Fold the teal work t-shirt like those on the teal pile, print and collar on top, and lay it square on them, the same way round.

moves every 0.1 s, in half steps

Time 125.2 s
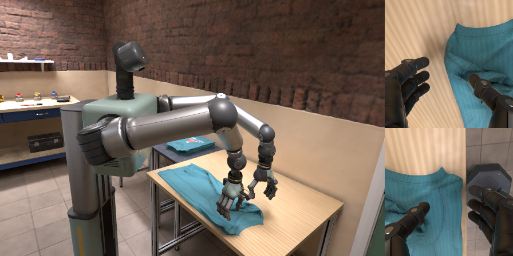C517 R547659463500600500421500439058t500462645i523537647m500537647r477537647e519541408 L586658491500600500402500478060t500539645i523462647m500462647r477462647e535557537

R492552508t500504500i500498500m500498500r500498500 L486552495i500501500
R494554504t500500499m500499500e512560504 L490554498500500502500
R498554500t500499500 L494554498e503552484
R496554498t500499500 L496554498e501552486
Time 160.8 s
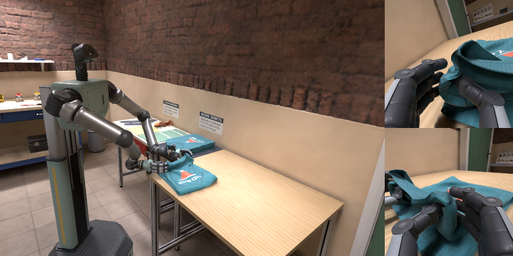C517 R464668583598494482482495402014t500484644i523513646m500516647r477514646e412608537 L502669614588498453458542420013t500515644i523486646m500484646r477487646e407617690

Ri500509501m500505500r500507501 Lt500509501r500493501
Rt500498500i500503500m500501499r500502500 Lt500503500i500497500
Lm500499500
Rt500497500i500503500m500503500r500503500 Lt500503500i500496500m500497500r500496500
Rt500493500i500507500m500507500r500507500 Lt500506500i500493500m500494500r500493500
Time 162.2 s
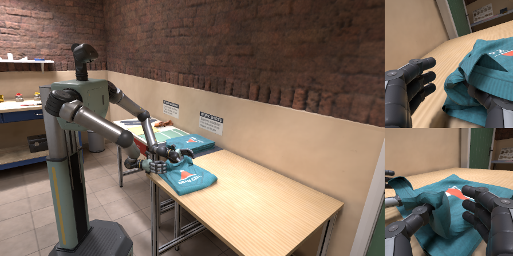C517 R462669584599498484484498401040t500470645i523528647m500528646r477528647e413608536 L501669615588498453458542420040t500529645i523472647m500472647r477472647e407617691

R466496505518494512500 L475496521502502502500
R460490507520496513500 L467496523504502504500e495482528
R460488507520496515500 L463494523
R460486505520496515500 L461494521504500502500
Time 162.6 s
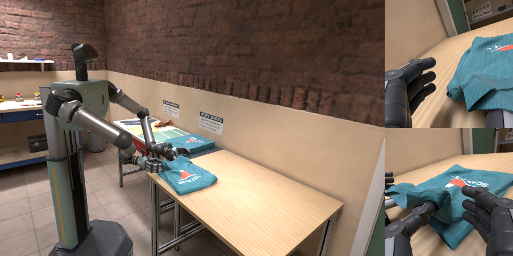C517 R454667585599511488487511401040t500470645i523528647m500528646r477528647e413607529 L494668620588501452456542421040t500529645i523472647m500472647r477472647e405613697

R462484501520498513500 L461494519504500504500
R460484499520498513500 L459490519506500504500
R462482497520496515500 L459486519510500506500
R464480497522496515500 L462482517512500508500
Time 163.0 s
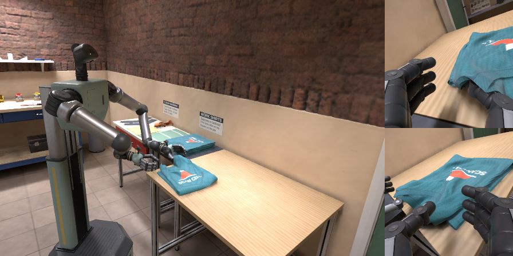C517 R446664586597523493488524404040t500470645i523528647m500528646r477528647e413607521 L485666625588508453454545423040t500529645i523472647m500472647r477472647e401608705

R466478495522498513500 L464480515512500508500
R472482495518498510500 L468482511510500506500e493466528
R480486495514498508500 L476484509508500506500
R488490498508498504500 L486488504
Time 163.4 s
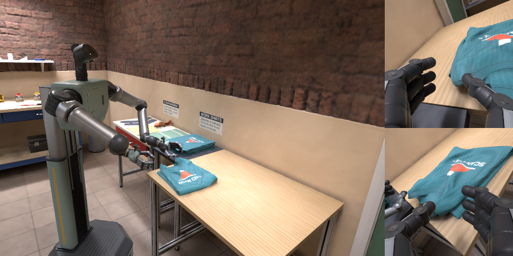C517 R441661585595531498487535407040t500470645i523528647m500528646r477528647e412606514 L480663628587516454452547426040t500529645i523472647m500472647r477472647e398601712

hold
hold
R498498498
hold
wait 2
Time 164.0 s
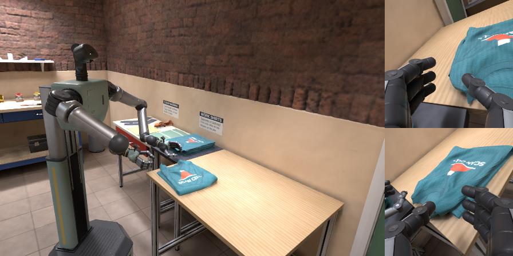C517 R441660585595531499487535407040t500470645i523528647m500528646r477528647e413606513 L479663628587516453452547426040t500529645i523472647m500472647r477472647e398601712

R500496498t500499500i500502500m500501500r500501500 L500492500508502500500t500502500i500499500m500498500r500498500
R502490498500502502500t500498500 L500486500516506502500
R502484496t500496500i500505500m500504500r500504500 L502478500524508505500t500505500i500496500m500496500r500495500
R502482494502502502500t500498500i500501500m500502500r500501500 L502472500532510505500t500501500i500499500m500499500r500499500
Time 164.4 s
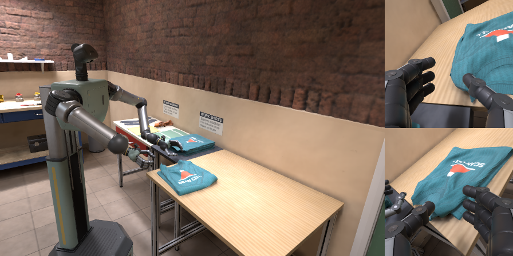C517 R441659585595532498486535407043t500469645i523530647m500529646r477529647e412606512 L480661628585522452449554433044t500531645i523471647m500470647r477470647e397596715

R504482494502502502500t500496500i500504500m500504500r500504500 L504468498534510507500t500504500i500496500m500496500r500496500
R504482496502502502500t500498500i500501500m500501500r500502500 L504472496534512507500t500501500i500498500m500499500r500499500
R506484496502502502500t500495500i500505500m500504500r500505500 L502476496534512507500t500505500i500495500m500495500r500496500
R506484496502502502500t500493500i500507500m500507500r500507500 L502478498534512507500t500507500i500493500m500493500r500493500
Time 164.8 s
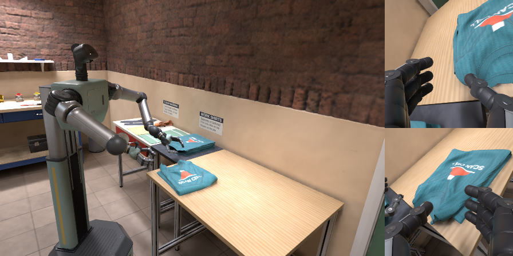C517 R443655584594534497484536408049t500466645i523533647m500532646r477533647e411606509 L481656627580538453441566454049t500534645i523467647m500468647r477468647e397586719

R504486496500502502500 L504482498532516505500
R502488496500502502500 L506484496528520505500
R502488496502502502500 L506486496528522507500e512466500
R504488498502502502500 L506488496528522507500e516470496
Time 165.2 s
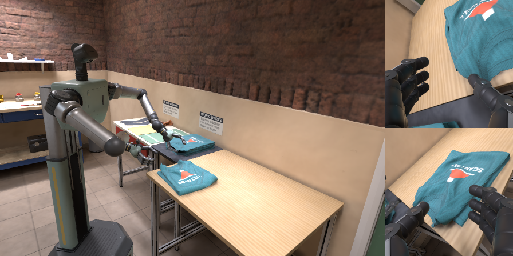C517 R444653583593536495482536409060t500460645i523539647m500538646r477538647e410607507 L482653627572552453434572478061t500539645i523462647m500461647r477462647e397579721

R504490498502502502500 L508488494528522507500e520474493
R502490496502502502500 L508488492528522507500
R502490496502502502500 L508486492528522505500
R502490496502502502500 L506488492528522505500
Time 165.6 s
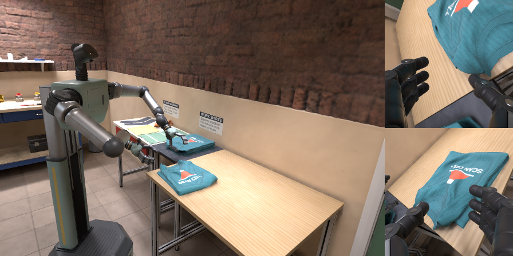C517 R445651583592538494479537409061t500460645i523539647m500539646r477539647e409607505 L484651626562564454430571505061t500540645i523461647m500461647r477461647e402574719

R504490498500502502500 L508490492528522507500
R504492498500502502500 L508490492528522507500
R504492496502502502500 L508492490528522507500
R502492496502502502500 L508492490528522505500
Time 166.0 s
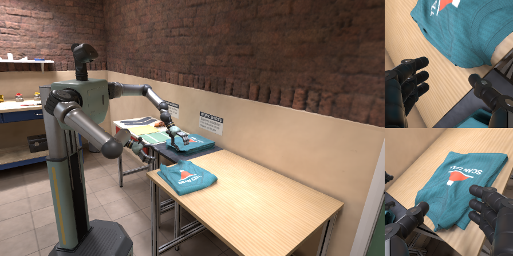C517 R447649583592540493477537410061t500460645i523539647m500539646r477539647e408609504 L486650625551576459430564531061t500540645i523461647m500461647r477461647e409570714

R502492498502502502500 L508492490528522505500
R502492498502502502500 L506494490528522505500e545472459
R502492498 L508494488526524505500
R502492496500502502500 L508494488522526505500
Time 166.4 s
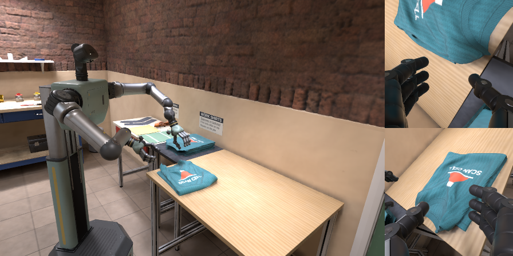C517 R448648582591541492475537411061t500460645i523539647m500539646r477539647e406610503 L488649623542585467436553555061t500540645i523461647m500461647r477461647e418564706

R502492496500502502500 L506498490516528504500
R502492498 L506498490514532504500
R502492500 L506500490512534504500
R502492498500502502500 L508500488512532504500
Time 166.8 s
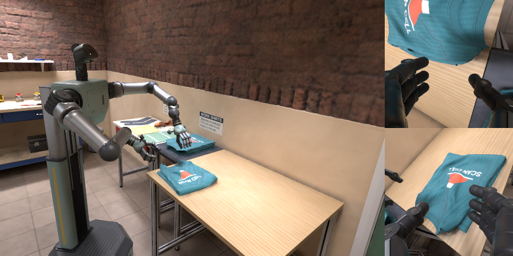C517 R449647582590542491474537411061t500460645i523539647m500539646r477539647e406611502 L490649621531589467450545574061t500540645i523461647m500461647r477461647e423562701

R502494496 L508500488512532502500
R500494496 L508500486512534502500
R502492498502502500500 L508502486512534504500
R502492498 L508502486512532504500e529482449
